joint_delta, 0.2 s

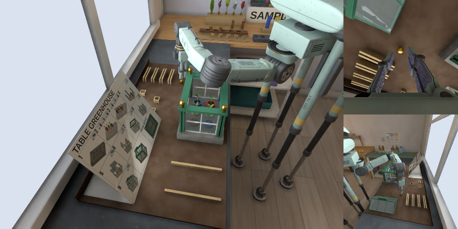R joints -14 104 83 109 -106 -92 -97, 565 -311 85, 0 0 -100, 0 100 0, 36. Torso joints 619. Base. Camera 939 649 750, -22 -69 -69, -94 33 -2

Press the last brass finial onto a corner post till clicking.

R498493504504508507501500 B500500500
